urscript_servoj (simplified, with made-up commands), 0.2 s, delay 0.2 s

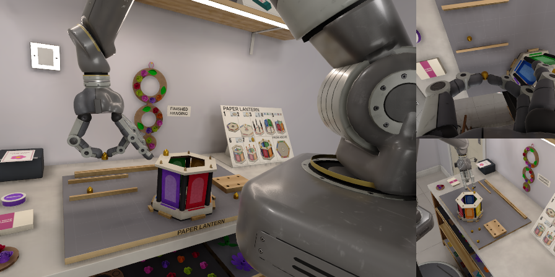R joints -28 36 -26 99 -4 62 104, 604 66 147, -5 -9 -99, -52 -85 10, 9, tips 0 -18 158, 30 103 172, 0 14 159, -30 107 171. Torso joints 767. Base. Camera 38 386 351, 58 -78 -21, -78 -61 10
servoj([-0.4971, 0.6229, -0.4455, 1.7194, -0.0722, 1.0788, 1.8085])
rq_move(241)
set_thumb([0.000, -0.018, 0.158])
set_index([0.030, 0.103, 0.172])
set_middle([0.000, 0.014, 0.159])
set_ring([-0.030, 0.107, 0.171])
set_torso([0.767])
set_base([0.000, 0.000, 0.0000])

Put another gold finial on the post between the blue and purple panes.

servoj([-0.5140, 0.4241, -0.4825, 1.9569, -0.1409, 1.0252, 1.8173])
rq_move(255)
set_thumb([0.000, -0.015, 0.156])
set_middle([0.000, 0.009, 0.158])
set_ring([-0.030, 0.114, 0.166])
